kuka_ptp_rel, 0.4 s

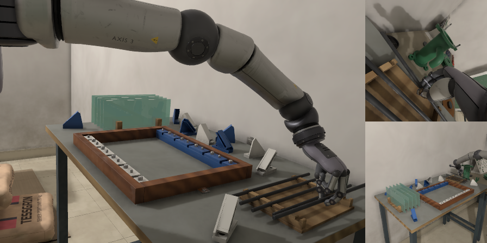R joints 93 41 23 34 -70 -65 106, 503 -558 842, 0 0 -100, -36 -93 0, 3, tips 13 31 105, 19 48 105, 5 47 106, -9 35 49. Torso joints 782. Base. Camera -164 -631 1113, 81 54 -22, 56 -82 7

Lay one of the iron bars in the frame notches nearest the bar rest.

PTP_REL {A1 8.08, A2 2.59, A3 -0.46, A4 10.01, A5 -5.79, A6 -1.94, A7 4.66}
GRIP(0.0)
